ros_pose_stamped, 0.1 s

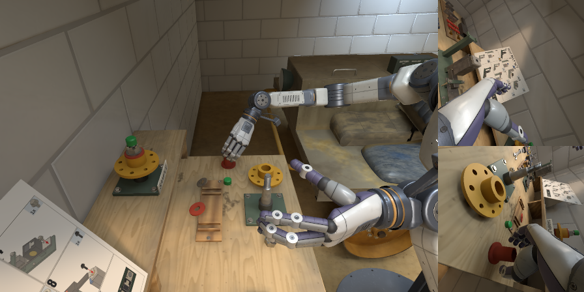R 638 -333 55, 53 -7 -84, 13 99 0, 56, tips 15 11 124, 21 82 125, 4 82 125, -13 83 121, -28 85 109. L 567 207 370, 86 -49 15, -51 -84 15, 96, tips 15 12 123, 21 -106 124, 4 -106 125, -13 -107 122, -28 -104 102. Base. Camera 647 511 658, 4 -83 -56, -100 -2 -4
right_pose: {position: {x: 0.6380, y: -0.3325, z: 0.0551}, orientation: {x: 0.063, y: 0.958, z: -0.019, w: 0.278}}
right_gripper: {position: 0.0559}
right_thumb: {thumb_x: 0.0152, thumb_y: 0.0111, thumb_z: 0.1241}
right_index: {index_x: 0.0209, index_y: 0.0820, index_z: 0.1252}
right_middle: {middle_x: 0.0038, middle_y: 0.0820, middle_z: 0.1253}
right_ring: {ring_x: -0.0130, ring_y: 0.0829, ring_z: 0.1214}
right_little: {little_x: -0.0276, little_y: 0.0848, little_z: 0.1095}
left_pose: {position: {x: 0.5665, y: 0.2074, z: 0.3698}, orientation: {x: 0.639, y: -0.122, z: 0.717, w: 0.250}}
left_gripper: {position: 0.0960}
left_thumb: {thumb_x: 0.0150, thumb_y: 0.0120, thumb_z: 0.1231}
left_index: {index_x: 0.0211, index_y: -0.1056, index_z: 0.1242}
left_middle: {middle_x: 0.0040, middle_y: -0.1062, middle_z: 0.1253}
left_ring: {ring_x: -0.0126, ring_y: -0.1069, ring_z: 0.1215}
left_little: {little_x: -0.0282, little_y: -0.1044, little_z: 0.1022}
base: {forward: 0.0000, left: 0.0000, turn_left: 0.000}

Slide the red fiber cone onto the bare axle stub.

right_pose: {position: {x: 0.6381, y: -0.3327, z: 0.0458}, orientation: {x: 0.063, y: 0.958, z: -0.019, w: 0.279}}
right_gripper: {position: 0.0562}
right_thumb: {thumb_x: 0.0154, thumb_y: 0.0112, thumb_z: 0.1242}
right_index: {index_x: 0.0208, index_y: 0.0821, index_z: 0.1252}
right_middle: {middle_x: 0.0038, middle_y: 0.0821, middle_z: 0.1249}
right_ring: {ring_x: -0.0130, ring_y: 0.0830, ring_z: 0.1214}
right_little: {little_x: -0.0280, little_y: 0.0844, little_z: 0.1098}
left_pose: {position: {x: 0.5664, y: 0.2075, z: 0.3700}, orientation: {x: 0.639, y: -0.122, z: 0.717, w: 0.250}}
base: {forward: -0.0003, left: 0.0000, turn_left: 0.000}
